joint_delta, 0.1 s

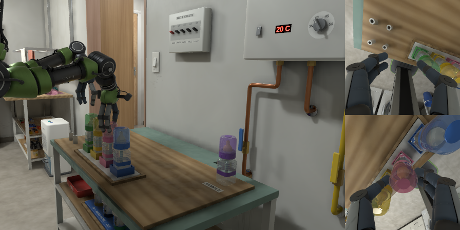R joints -15 -15 118 20 -68 149, 401 -101 169, -1 0 -100, -72 -70 1, 50, tips 0 -33 144, 12 33 146, -12 34 146. L joints 9 -7 119 41 -104 109, 420 202 223, 0 0 -100, 24 -97 0, 61, tips 0 40 145, 12 -38 146, -12 -39 146. Torso joints 725. Base. Camera 11 -1039 400, 57 80 -18, 81 -58 2

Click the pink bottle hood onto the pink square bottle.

R501501512499488504504t500498500i500503500m500503500 L563502452500494422501i500500500m500500500 B500500500
